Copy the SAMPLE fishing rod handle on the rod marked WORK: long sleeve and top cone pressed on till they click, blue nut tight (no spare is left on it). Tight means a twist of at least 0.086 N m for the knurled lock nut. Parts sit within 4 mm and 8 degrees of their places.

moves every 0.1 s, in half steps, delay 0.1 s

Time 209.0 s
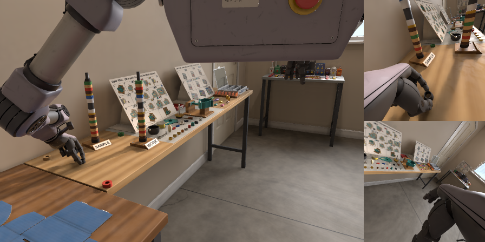C518 R602535481500600500502500600096t515488623i526605624m505606625r484606622l460602603e648431416 L399608477537593502517496401009t515472624i522440625m505456573r489460565l473462558e412533381

Lt500493499i500503499m500500497r500500497l500500498
L499502498i500505499m500500497r500500497
L500492500t500493499m500500497r500500497l500500498
L502480501t499493499m500500497r500500497l500500498
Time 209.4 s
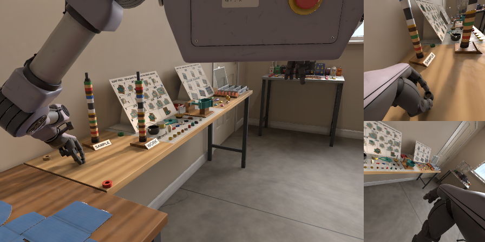C518 R602535481500600500502500600096t515488623i526605624m505606625r484606622l460602603e648431416 L399608476538593502517495401008t515470624i522439625m505457570r489460562l473462557e411533381

L505460505t500494499m500500497l500500498
L510444507t501497500i500504499m500500497r500499498l500499498
L519422515t502497499m500500499
L527410521r500499500
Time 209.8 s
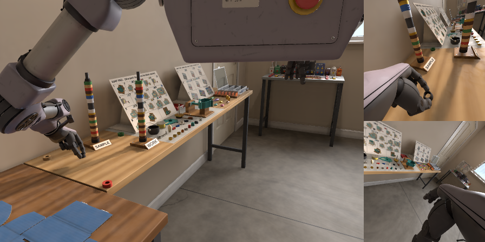C518 R602535481500600500502500600096t515488623i526605624m505606625r484606622l460602603e648431416 L400598478537593502517496402007t514470624i522438626m505456567r488459559l473462554e406527377

L533404528m500500501
L536404531
L538402533t501494499i500506498
L538406533t501493499i500507498m500499499r500500499
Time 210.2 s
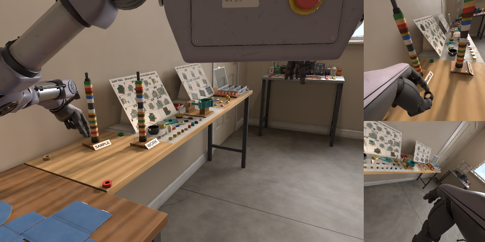C518 R602535481500600500502500600096t515488623i526605624m505606625r484606622l460602603e648431416 L407580483537593502517496402007t515470624i522438626m505456567r488459560l473461554e401521377

L541406536m500499498l500499499
L541408536r500499498
L543408535
L543406535t501496499i499505499
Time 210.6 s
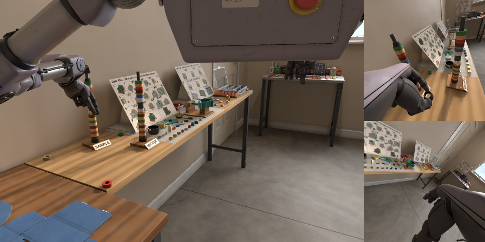C518 R602535481500600500502500600096t515488623i526605624m505606625r484606622l460602603e648431416 L417557491537593502517496402007t515469624i522439626m505455566r488458558l472461553e399517384

L544412537t501497499i500504499m500501501r500501501l500501501
L547414541t501498499i500503499m500501502r500501503
L554418545m500501503l500501502
L560422549t501498500i500502500m500500503r500501503l500501502
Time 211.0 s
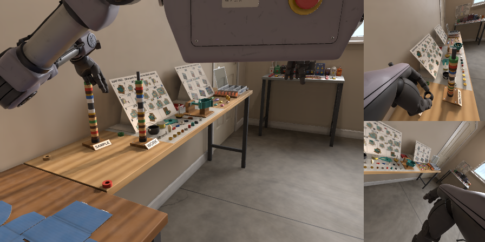C518 R602535481500600500502500600096t515488623i526605624m505606625r484606622l460602603e648431416 L426539499537593502517496402008t515470624i522439626m505456567r488459560l473461554e408525400

L565434554t501495499i499504499
L571450559t501492499i499507498m500499500r500501500
L571470559t501494499i499506498m500500498r500499498l500499499
L565484554t501495499
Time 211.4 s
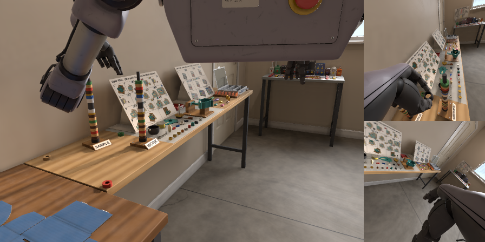C518 R602535481500600500502500600096t515488623i526605624m505606625r484606622l460602603e648431416 L440526511538593502517496401007t515469624i522439626m505456569r489460561l473462556e431531423

L554496543t502496499i500504499r500499500
L543502534t502497499i500503499m500500501r500500501l500500501
L529506523t501497499m500500502r500501502
L516504514t501498499m500500503r500501502l500501502
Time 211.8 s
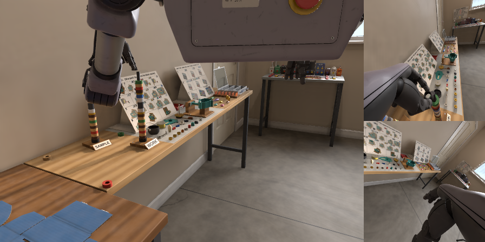C518 R602535481500600500502500600096t515488623i526605624m505606625r484606622l460602603e648431416 L451525519538593502516495401008t515470624i522439626m505456568r488459561l473461555e446532433

L506502507t500498500r500501502
Lm500500502r500500502
Lt501494499i500505499r500500501
Lm500500499r500500499l500500499
